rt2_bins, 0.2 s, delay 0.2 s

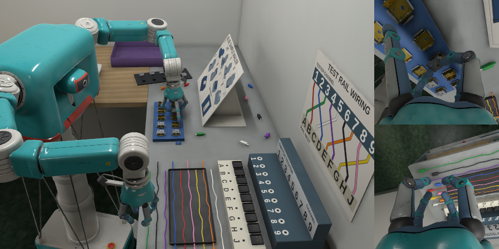R 523 -451 167, -1 0 -100, 68 73 0, 33, tips 0 -23 123, 22 0 123, 0 23 123, -23 0 123. L 441 223 50, 4 1 -100, 89 46 4, 24, tips 0 19 111, 86 0 117, 0 -19 110, -79 0 120. Base. Camera 762 -992 870, -17 80 -58, 97 22 2

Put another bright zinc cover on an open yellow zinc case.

0 128 128 128 128 128 128 189 128 128 128 128 128 128 128 128 128 128 128 128 133 112 125 127 131 117 236 128 128 128 128 128 128 128 128 128 128 128 128 128 128 128
